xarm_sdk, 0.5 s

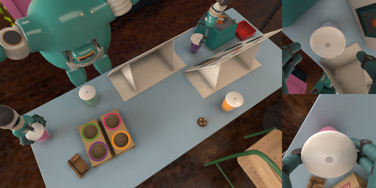R 364 -350 844, 0 1 -100, -68 74 1, 64, tips 0 -42 145, 12 39 142, -12 40 144. L 294 596 906, -10 -14 -98, 83 -56 -1, 101, tips 0 60 145, 12 -58 147, -12 -58 147. Base. Camera 786 -31 1706, -38 20 -90, 48 88 -1
right.set_servo_cartesian([364.3, -349.8, 843.6, 179.6, 0.5, -137.4])
right.set_gripper_position(435)
right.move_thumb(0.0, -42.2, 145.1)
right.move_index(11.5, 39.2, 141.8)
right.move_middle(-11.5, 39.6, 144.3)
left.set_servo_cartesian([294.4, 596.3, 906.3, -179.6, 10.1, 56.0])
left.set_gripper_position(679)
left.move_thumb(0.0, 59.5, 145.2)
left.move_index(11.5, -58.2, 146.8)
left.move_middle(-11.5, -58.3, 146.8)
base.move(0.0, 0.0, 0.0)

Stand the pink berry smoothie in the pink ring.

right.set_servo_cartesian([366.5, -342.8, 885.7, 179.6, 0.5, -137.4])
right.set_gripper_position(329)
right.move_thumb(0.0, -22.2, 142.1)
right.move_index(11.5, 22.2, 136.8)
right.move_middle(-11.5, 22.6, 139.3)
left.set_gripper_position(676)
left.move_index(11.5, -58.7, 146.7)
left.move_middle(-11.5, -58.0, 146.8)
base.move(-0.1, 0.0, 0.0)
